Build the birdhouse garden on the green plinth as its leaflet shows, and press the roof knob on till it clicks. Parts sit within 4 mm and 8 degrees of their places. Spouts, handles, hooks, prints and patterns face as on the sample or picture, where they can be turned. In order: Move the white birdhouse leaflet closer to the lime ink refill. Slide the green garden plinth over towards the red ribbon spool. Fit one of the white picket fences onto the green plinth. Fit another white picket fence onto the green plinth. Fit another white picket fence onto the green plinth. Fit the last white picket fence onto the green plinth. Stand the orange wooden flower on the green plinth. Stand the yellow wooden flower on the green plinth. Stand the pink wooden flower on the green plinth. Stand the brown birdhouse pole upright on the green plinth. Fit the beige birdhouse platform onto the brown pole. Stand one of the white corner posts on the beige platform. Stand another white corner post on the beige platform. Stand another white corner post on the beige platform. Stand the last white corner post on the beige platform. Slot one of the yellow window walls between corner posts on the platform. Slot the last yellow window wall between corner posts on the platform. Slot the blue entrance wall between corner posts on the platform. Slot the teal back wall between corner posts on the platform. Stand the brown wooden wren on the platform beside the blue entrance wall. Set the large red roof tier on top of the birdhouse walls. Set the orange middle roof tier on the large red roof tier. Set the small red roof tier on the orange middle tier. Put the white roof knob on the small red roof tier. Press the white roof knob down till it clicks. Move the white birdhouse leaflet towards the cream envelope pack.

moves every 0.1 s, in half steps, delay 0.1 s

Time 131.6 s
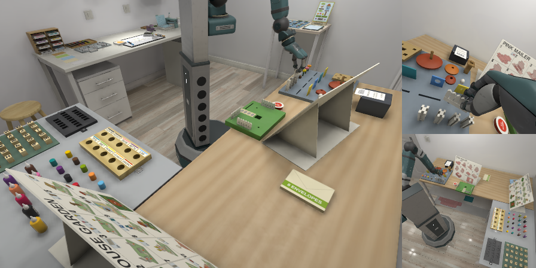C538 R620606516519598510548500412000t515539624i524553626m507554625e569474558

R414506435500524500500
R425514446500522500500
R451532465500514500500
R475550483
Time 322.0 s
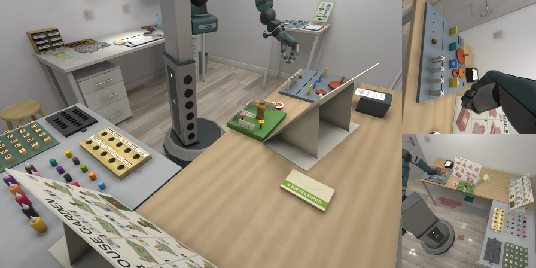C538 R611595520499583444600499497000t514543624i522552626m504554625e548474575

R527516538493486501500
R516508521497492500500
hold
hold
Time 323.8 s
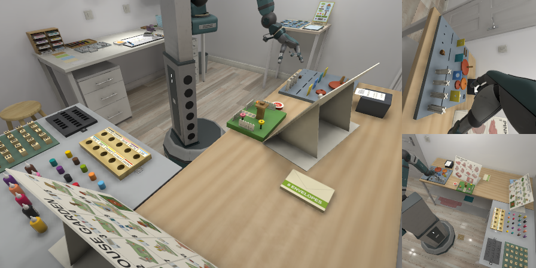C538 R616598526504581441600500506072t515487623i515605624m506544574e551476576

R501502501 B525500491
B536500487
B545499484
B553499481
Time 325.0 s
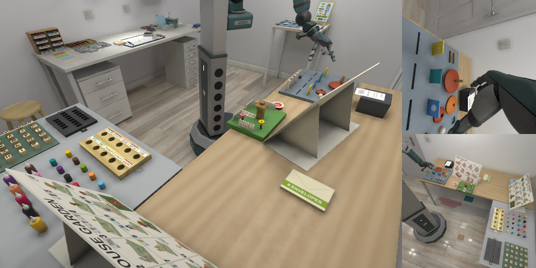C538 R663598532494581441599500489072t515487623i515605624m506544574e607476592

B539499485
R500498500 B528500490
B517500495
B505500496
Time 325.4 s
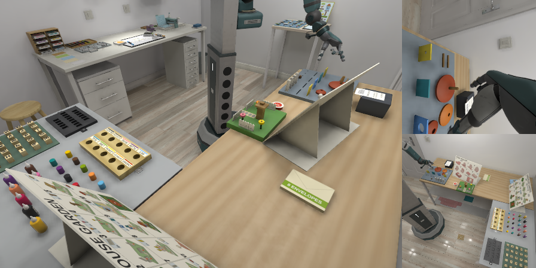C538 R673598532492581442599500486072t515487623i515605624m506544574e618476594

B494500491
B482500480
R497500498 B470501466
B460502454
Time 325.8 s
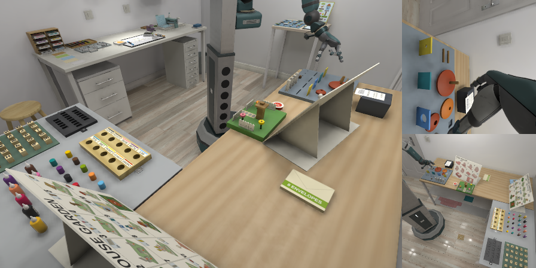C538 R661598524489581442598500481072t515488623i515605624m506544574e609476589

B451502445
R497498501500500500500 B444503438
B438504431
B434504427
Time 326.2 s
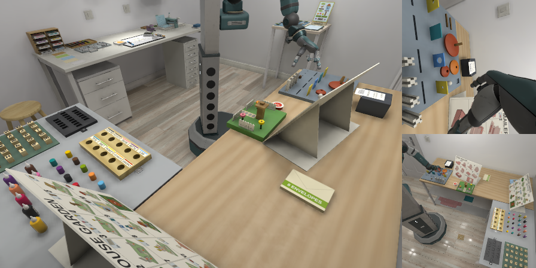C538 R616598503478581445593500463072t515488623i515605624m506544574e577476576

B432505426
R499500502 B432505425
B434505428
B438504434
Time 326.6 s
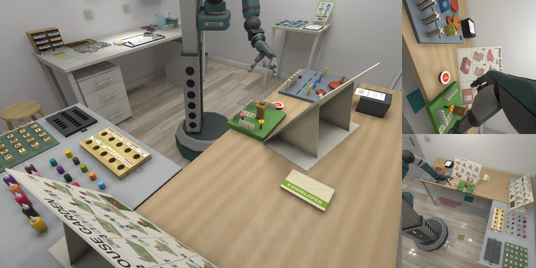C538 R556598489467581451583500444072t515488623i515605624m506544574e535476568

B444503440
B452503448
R502500500 B461502457
R502500500 B471501469
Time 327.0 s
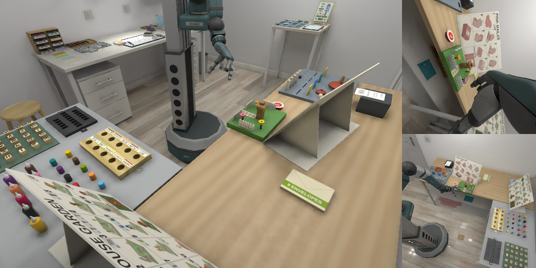C538 R512598487460581457572500431072t515488623i515605624m506544574e504476569

R504500500 B482501482
B492501492
R504500500 B493501501
B485501506
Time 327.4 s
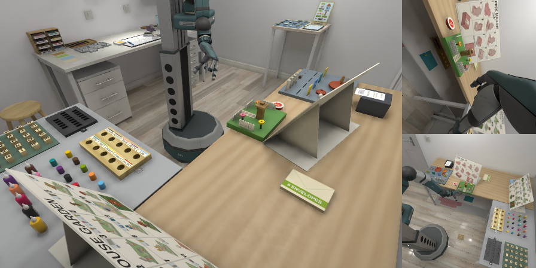C538 R503598488458581458570500429072t515488623i515605624m506544574e497476570

B472500510
B461500516
B451500520
R500500500 B444499521
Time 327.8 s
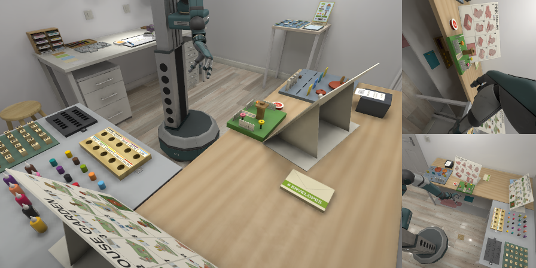C538 R493598494460581457573500431072t515488623i515605624m506544574e485476576

R500500500 B438499524
B434499525
R500500500500500500500 B432499525
B432498526
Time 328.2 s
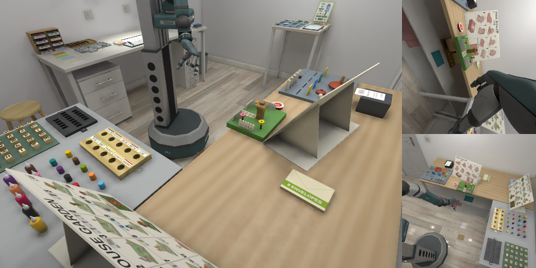C538 R477598505463581455577500436072t515488623i515605624m506544574e463476585

B434498525
B438498523
B443499519
B451499517
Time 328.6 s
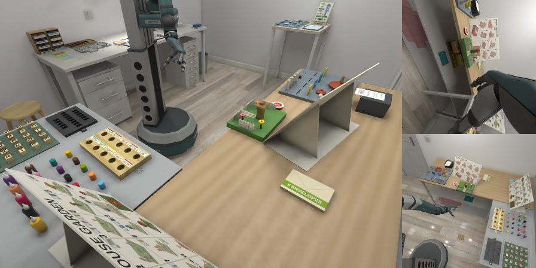C538 R461598514466581452581500442072t515488623i515605624m506544574e442476594

R500500500 B460499514
B470499511
B480499506
hold
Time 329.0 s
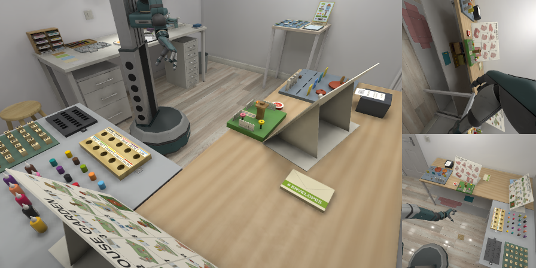C538 R452598518468581451583500445072t515488623i515605624m506544574e430476597

hold
hold
hold
hold
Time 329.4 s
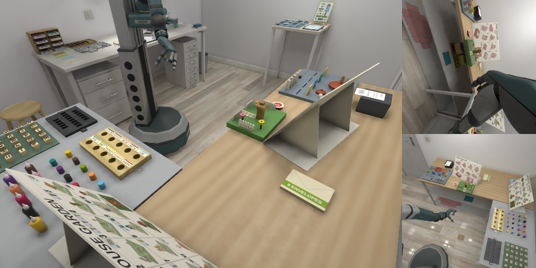C538 R452598518467581451583500445072t515488623i515605624m506544574e430476597

hold
hold
B500500500
R500502500
